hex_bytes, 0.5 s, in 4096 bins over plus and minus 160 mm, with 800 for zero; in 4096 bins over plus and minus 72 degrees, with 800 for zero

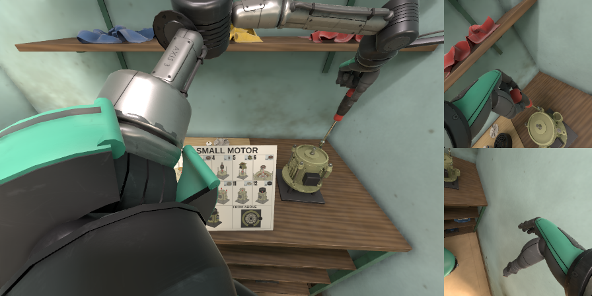R 420 101 -261, 0 100 0, 76 0 66, 96, tips 15 -12 123, 21 106 124, 4 106 125, -13 107 122, -28 104 102. L 379 185 454, 13 98 12, -41 16 -90, 14, tips 12 -27 124, 16 -66 125, 7 -45 63, -10 -43 56, -22 -42 51. Base. Head 57 39. Camera 582, 0 63 77, 100 1 0

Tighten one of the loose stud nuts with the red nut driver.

8008008008008008000008008008008008008008008008008008008008008008007EC8127188038037EAFFF8127FC7FD800800800800800800800800800800800800800800800800800
